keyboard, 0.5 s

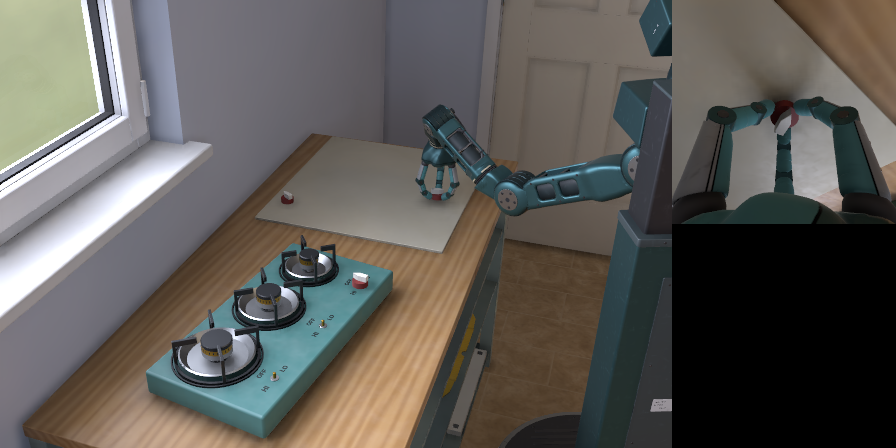R 262 972 1878, 0 100 0, -23 0 -97, 27, tips 0 -21 152, 19 11 151, -20 11 152. Base. Camera 1004, 0 49 87, 100 1 0

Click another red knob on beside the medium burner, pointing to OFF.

> r16 s1 x15
